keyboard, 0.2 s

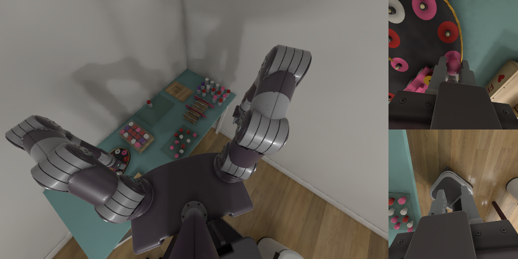R 263 681 391, 0 100 0, 92 0 -39, 28. L -465 837 166, 0 100 0, 90 0 -44, 25. Base. Head -17 63. Camera 885, 0 89 45, 100 0 0

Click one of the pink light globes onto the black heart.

L> a1 f9 x25
